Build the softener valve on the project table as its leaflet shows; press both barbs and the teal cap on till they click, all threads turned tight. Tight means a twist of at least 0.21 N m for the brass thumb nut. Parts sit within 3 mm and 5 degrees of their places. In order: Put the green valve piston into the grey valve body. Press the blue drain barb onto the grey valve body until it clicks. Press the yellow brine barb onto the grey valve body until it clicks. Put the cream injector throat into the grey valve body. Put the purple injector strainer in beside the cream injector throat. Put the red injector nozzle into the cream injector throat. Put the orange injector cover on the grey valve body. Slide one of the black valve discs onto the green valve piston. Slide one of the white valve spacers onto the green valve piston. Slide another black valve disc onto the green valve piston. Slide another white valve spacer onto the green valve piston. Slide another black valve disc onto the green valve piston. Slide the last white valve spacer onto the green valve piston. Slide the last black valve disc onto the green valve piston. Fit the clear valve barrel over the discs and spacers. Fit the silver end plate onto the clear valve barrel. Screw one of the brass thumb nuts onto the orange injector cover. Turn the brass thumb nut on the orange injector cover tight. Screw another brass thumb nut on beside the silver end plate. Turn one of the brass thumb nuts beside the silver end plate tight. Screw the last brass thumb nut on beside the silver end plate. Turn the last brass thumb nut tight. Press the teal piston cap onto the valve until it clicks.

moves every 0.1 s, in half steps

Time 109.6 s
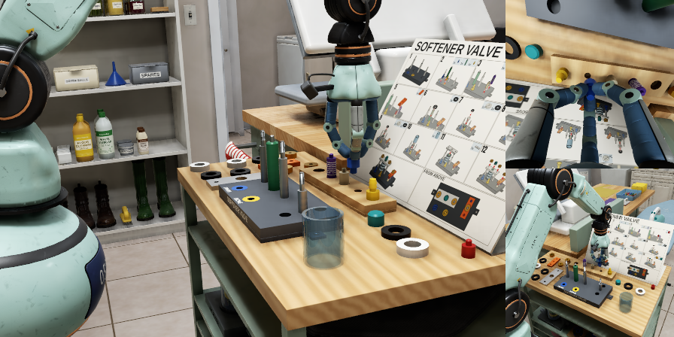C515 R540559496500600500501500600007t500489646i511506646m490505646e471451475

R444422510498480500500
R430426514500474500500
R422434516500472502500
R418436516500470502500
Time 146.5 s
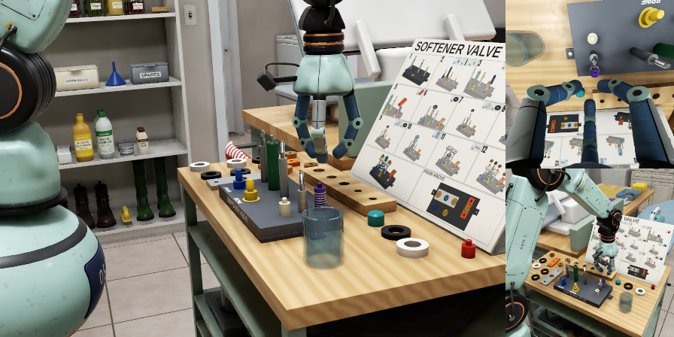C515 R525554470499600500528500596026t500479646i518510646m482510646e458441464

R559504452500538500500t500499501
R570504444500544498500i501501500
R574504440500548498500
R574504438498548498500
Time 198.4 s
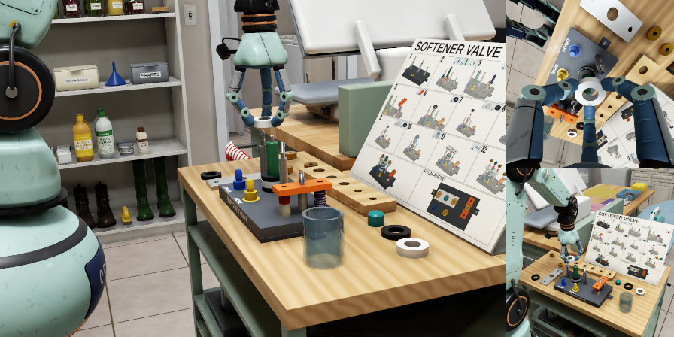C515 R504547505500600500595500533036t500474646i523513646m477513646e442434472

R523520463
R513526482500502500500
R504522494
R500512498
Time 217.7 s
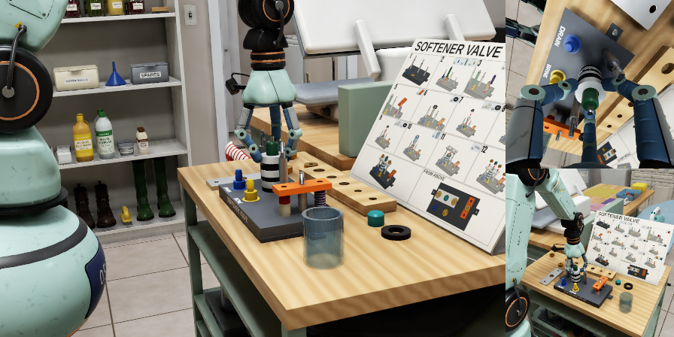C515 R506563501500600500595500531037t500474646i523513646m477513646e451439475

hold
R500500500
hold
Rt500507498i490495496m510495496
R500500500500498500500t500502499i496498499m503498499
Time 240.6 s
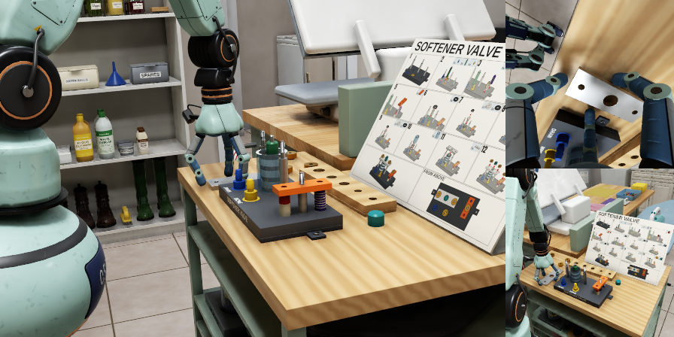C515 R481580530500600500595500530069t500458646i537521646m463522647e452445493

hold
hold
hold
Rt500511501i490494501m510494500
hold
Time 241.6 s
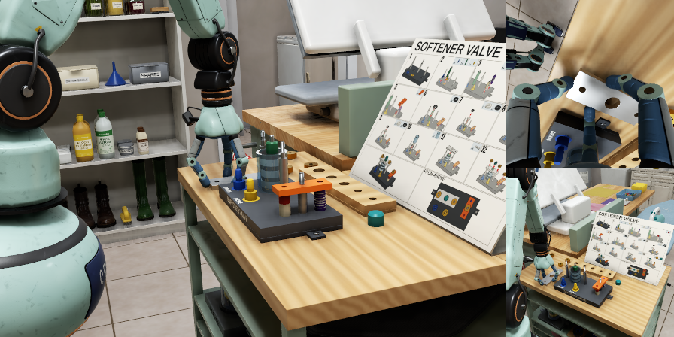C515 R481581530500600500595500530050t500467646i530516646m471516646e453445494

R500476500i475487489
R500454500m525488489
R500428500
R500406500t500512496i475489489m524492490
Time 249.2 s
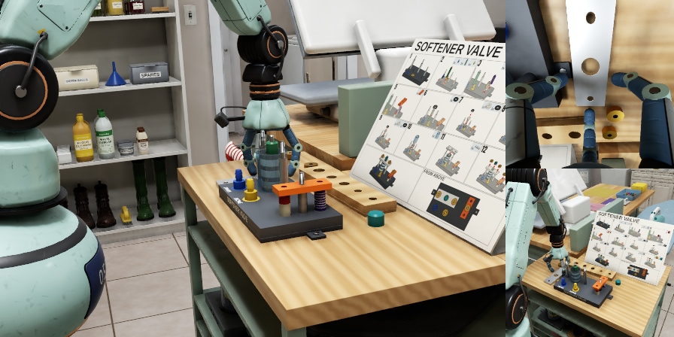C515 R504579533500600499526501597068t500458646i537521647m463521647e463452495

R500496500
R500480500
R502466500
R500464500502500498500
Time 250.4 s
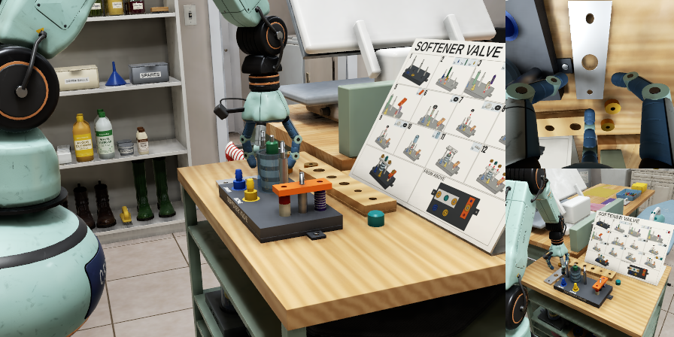C515 R504575533500600500526500597069t500458647i537521647m463521647e460450493

hold
R500512498
R500524500
R500528500
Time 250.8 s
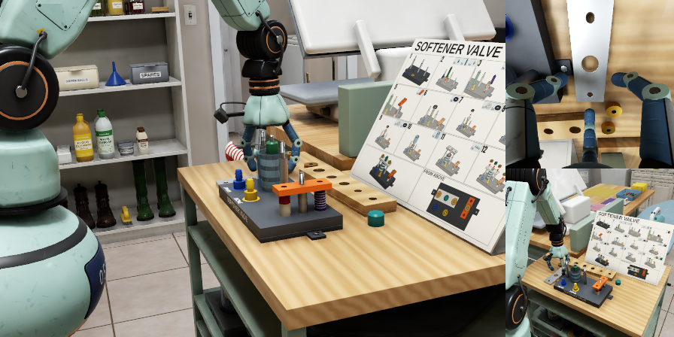C515 R504578533500600500526500597069t500458647i537521647m463521647e462451494

R500522500
hold
R500512500
hold
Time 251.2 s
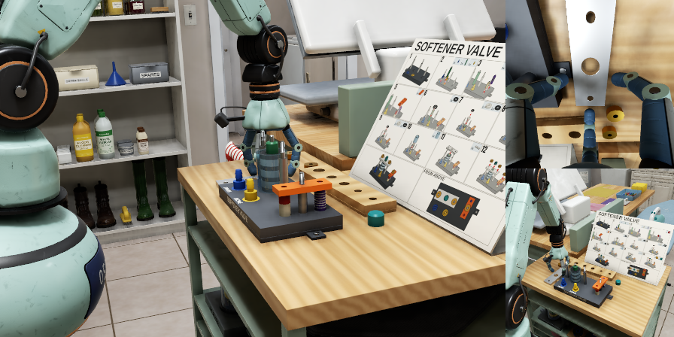C515 R504579533500600499526501597068t500458646i537521647m463521647e463452495

hold
R500496500t500498501
R500480500
R500466500
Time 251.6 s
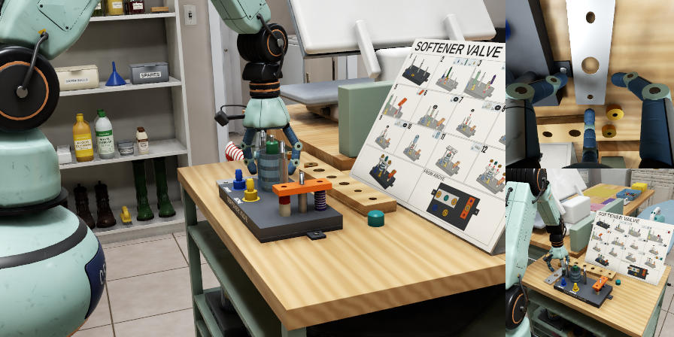C515 R504578533500600499526501597069t500457647i537521647m463521647e462451494

R500464500t500501500
R500478500t500501500
hold
hold
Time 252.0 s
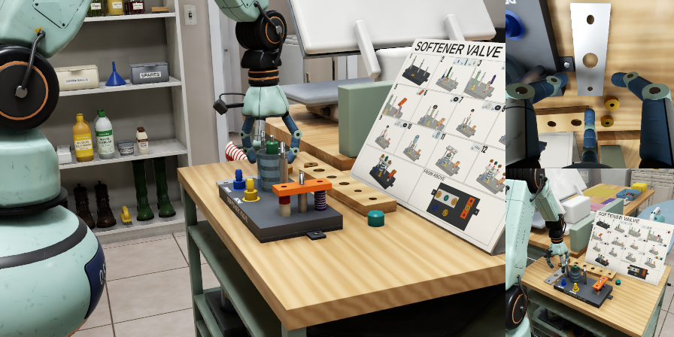C515 R504573533500600500526500597069t500458647i537521647m463521647e459448492

R500510502
R500518502
R500514500
hold
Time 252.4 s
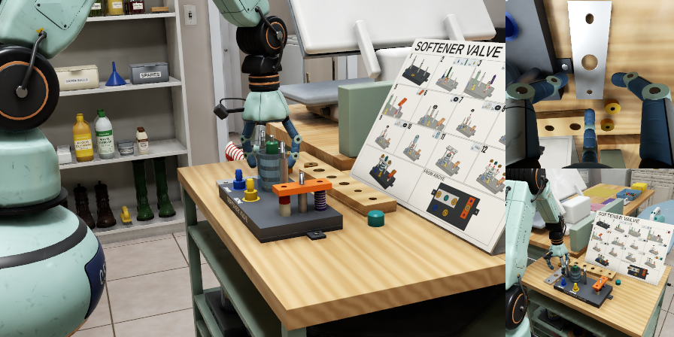C515 R504575533500600500526500597069t500458647i537521647m463521647e460450493

hold
R500512500
R500524500
R500528500
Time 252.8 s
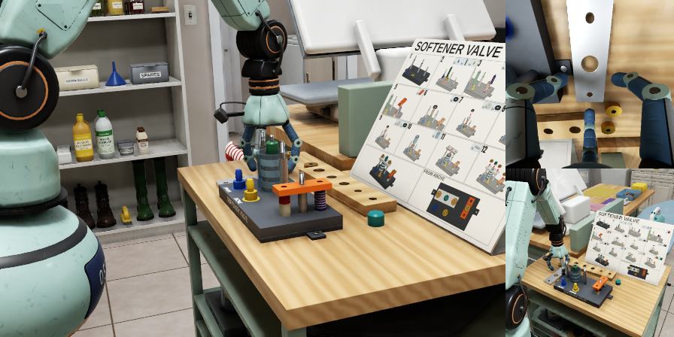C515 R504578533500600500526500597069t500458647i537521647m463521647e462451494

R500522500
R500514500
hold
Rt500499501
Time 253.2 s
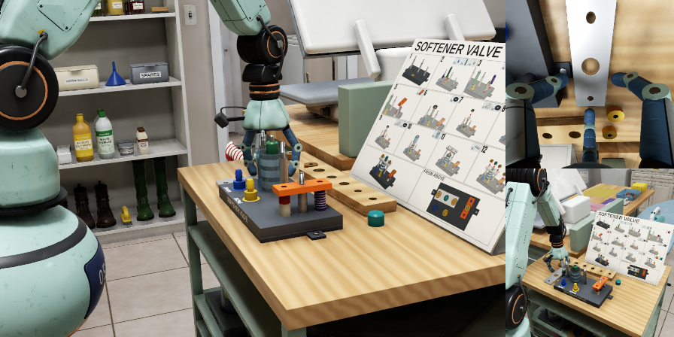C515 R504579533500600499526501596068t500458646i537521647m463521647e463452495

hold
R500510502504500500500
R500496502t500498501
R500480500
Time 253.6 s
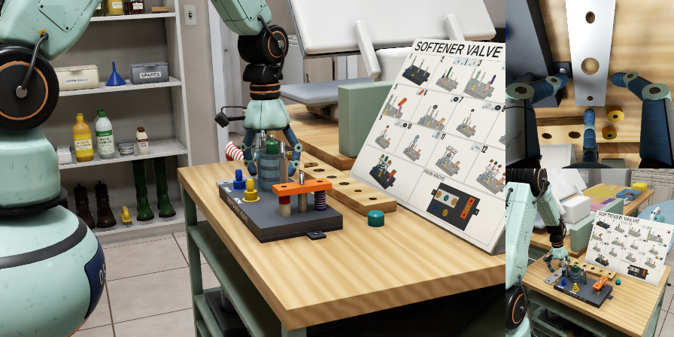C515 R504579533499600498526502596068t500458646i537521647m463521647e462452495

R500466500
R500464500t500501500
R500480500
hold
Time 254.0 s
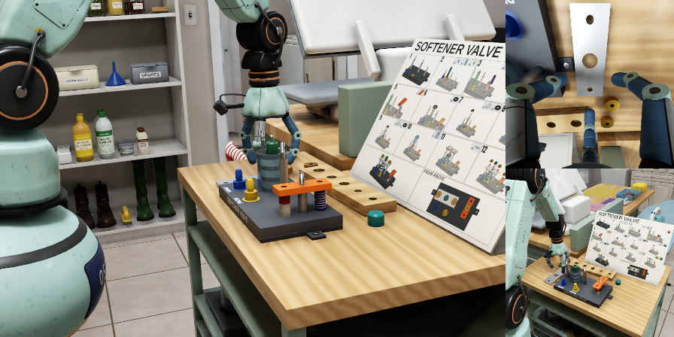C515 R504573533500600500526500597069t500457647i537521647m463521647e459449492

R500500500
hold
hold
R500510500
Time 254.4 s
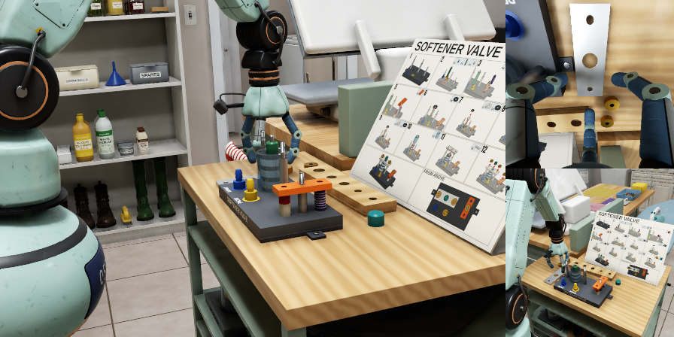C515 R504573533500600500526500596069t500458647i537521647m463521647e459448492

R500518502
R500514500
R500504500
hold
hold
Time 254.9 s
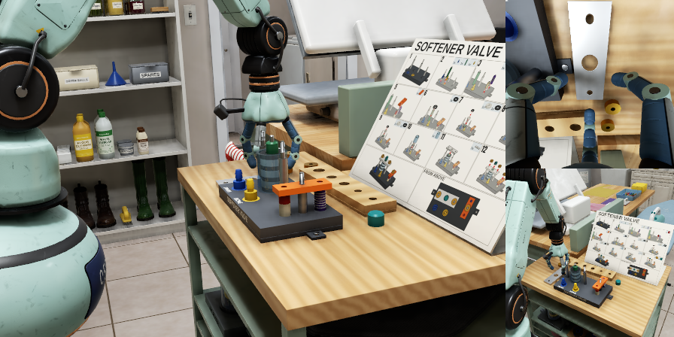C515 R504575533500600500526500596069t500458647i537521647m463521647e461450493

R500512500
R500524500
R500526500
R500522500
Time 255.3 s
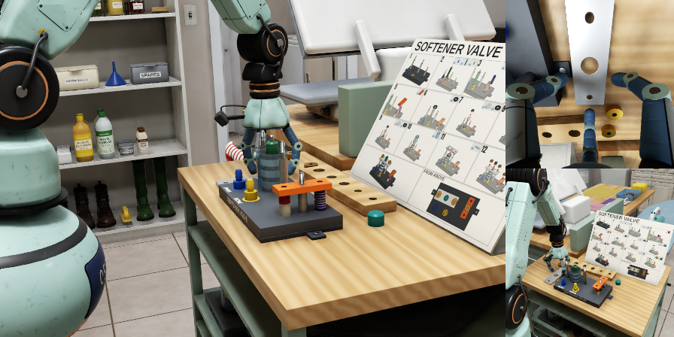C515 R504579533500600500526500596069t500458647i537521647m463521647e462451494

hold
hold
R500512500
Rt500499501
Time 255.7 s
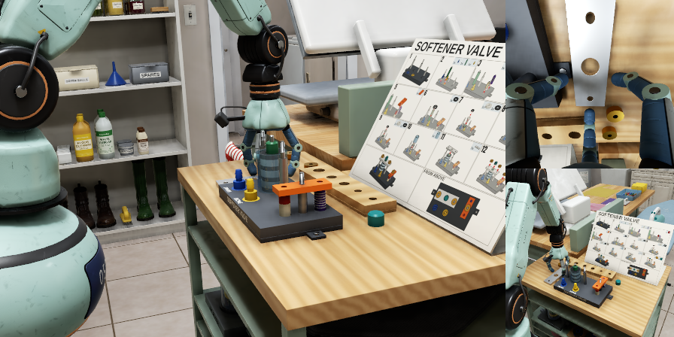C515 R504579533500600499526502596068t500459646i537521647m463521647e463452495

R502510500
R502496502
R502480502t500498501
R500466500t500499500
R500464498
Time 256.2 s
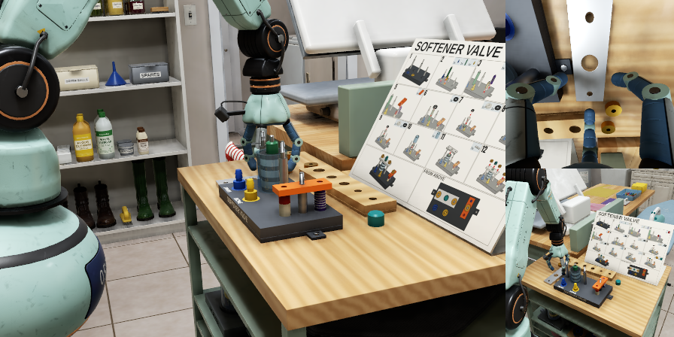C515 R504577533500600499526501596069t500457647i537521647m463521647e461450493

R500478500t500501500
hold
hold
hold
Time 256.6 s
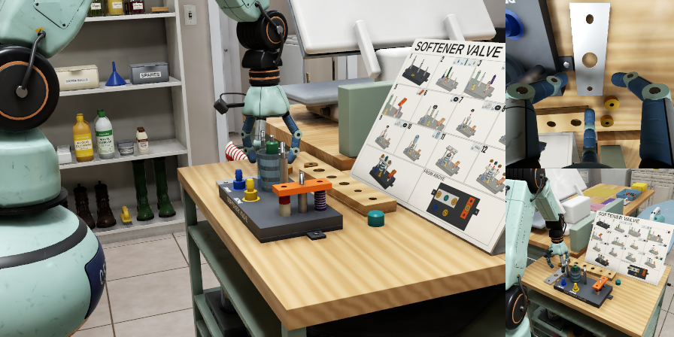C515 R504573533500600500526500596069t500458647i537521647m463521647e459448492

R498510500
R498518500
R500514500
hold
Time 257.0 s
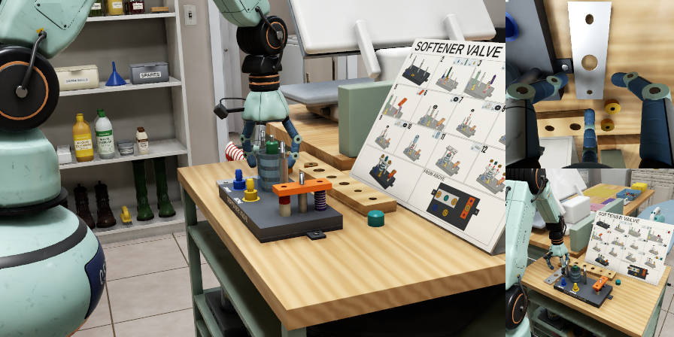C515 R504575533500600500526500597068t500458647i537521647m463521647e461450493

hold
hold
R500512500
R500524500
R500528500
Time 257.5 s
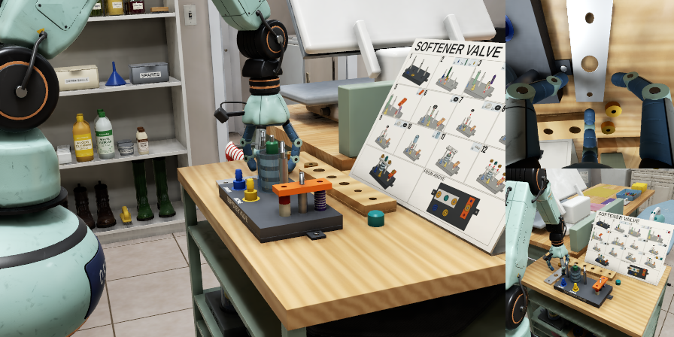C515 R504578533500600500526500597068t500458647i537521647m463521647e462451494

R500524500
R500514500
Rt500499500
hold
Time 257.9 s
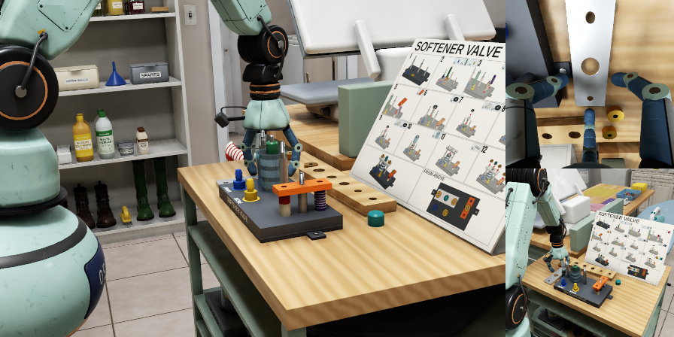C515 R504579533500600499526501596068t500459646i537521647m463521647e463452495

hold
R500496500
R500480500t500498502
R500466500t500499501
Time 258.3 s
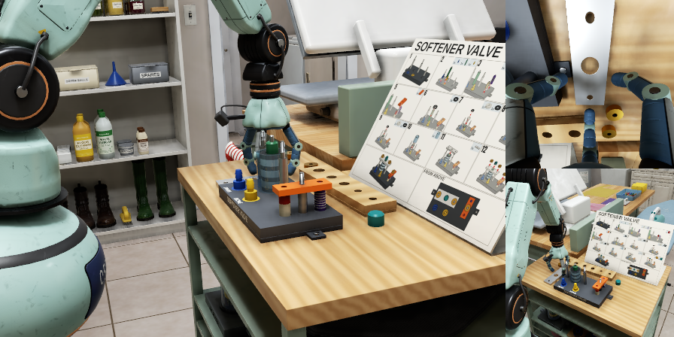C515 R504578533500600499526501596069t500457646i537521647m463521647e462451494

R500462500
R500478500t500501500
hold
hold
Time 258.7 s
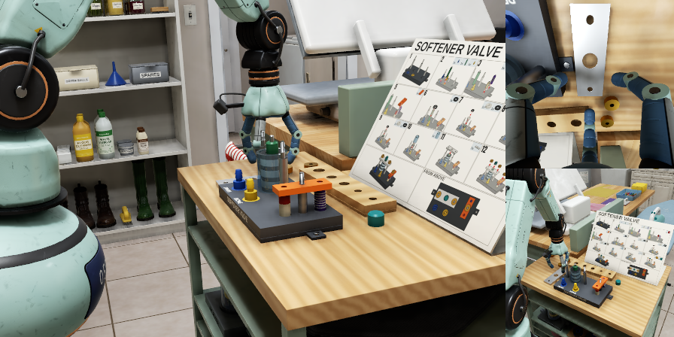C515 R504573533500600500526500596069t500457647i537521647m463521647e459448492

R500486500
R500468500
R500448500
R498434500500504500500
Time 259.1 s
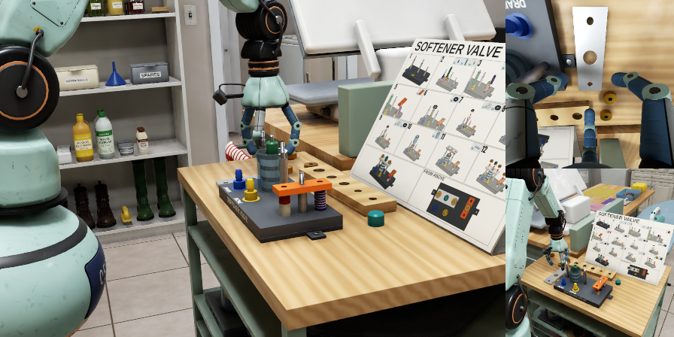C515 R504567533500600500526500596069t500457647i537521647m463521647e457446490

R490436498500532500500
R484450498500564500500
R478466495500586500500
R476478495500596502500
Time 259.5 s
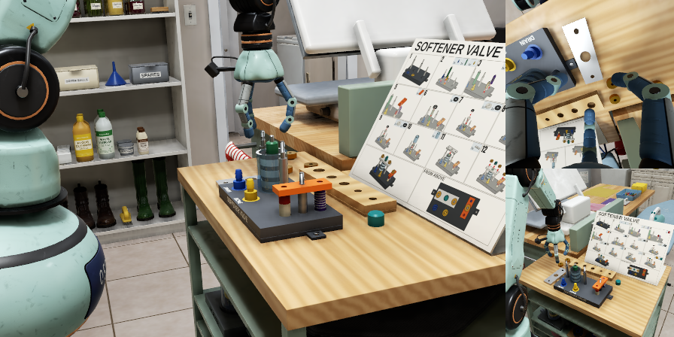C515 R501555532501600500563499578069t500457647i537521647m463521647e450441485

R472486493500604502500
R468492491498604500500
R468498493500604500500
R468502493500604500500
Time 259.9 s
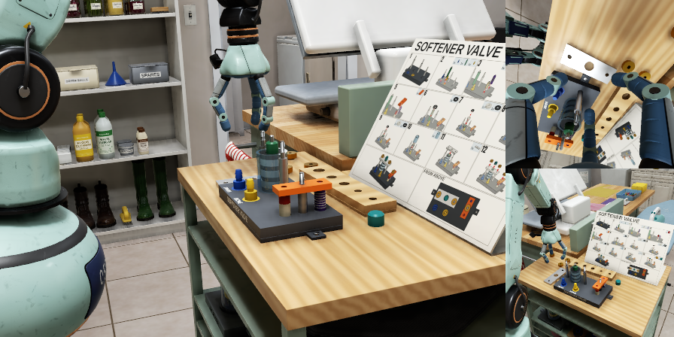C515 R494553531500600500599500510069t500457647i537521647m463521647e446438482

R468504491500604500500
R470508493500604500500
R474514495500604500500
R480522495500602500500
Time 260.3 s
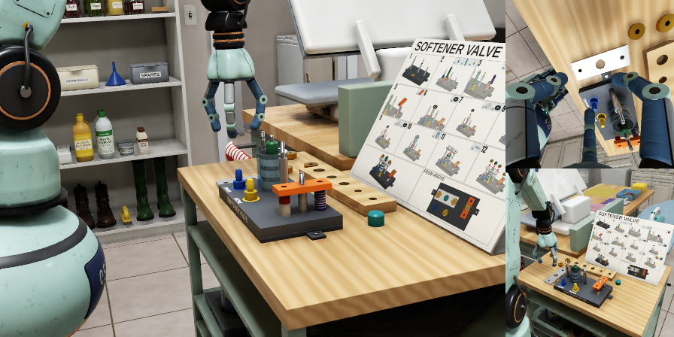C515 R488555529500600500578500437069t500457647i537521647m463521647e443436481

R486528496500606500500
R494532498500604500500
R498534500500602500500
R498540500500598500500
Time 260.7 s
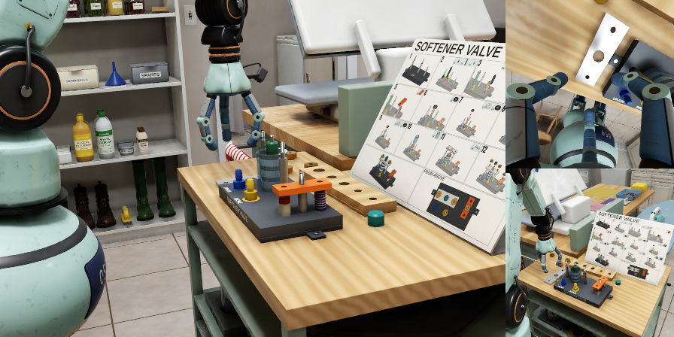C515 R486562529500600500510500401069t500457647i537521647m463521647e445438484

R498550500500572500500
R500558500500540500500
R500550500500518500500
R500538500
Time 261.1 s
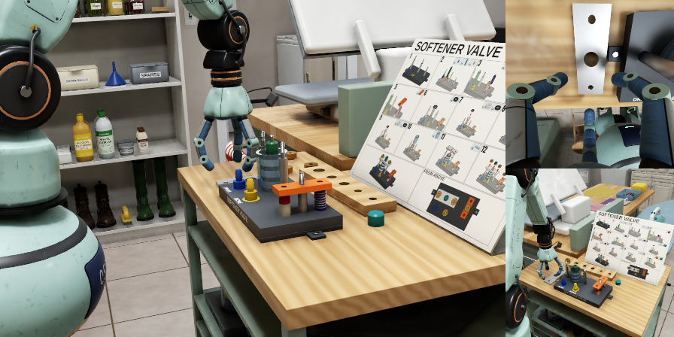C515 R486573529499600499474499403069t500457647i537521647m463521647e451442489

R500520500
hold
hold
R500512500
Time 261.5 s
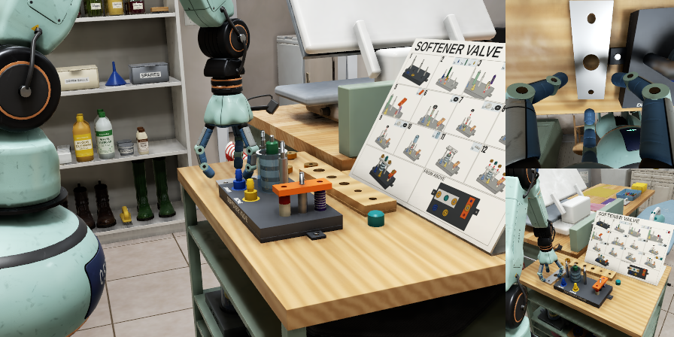C515 R486575529499600500474499404069t500457647i537521647m463521647e452443490

R500524500
R500526500
R500520500
R500512498
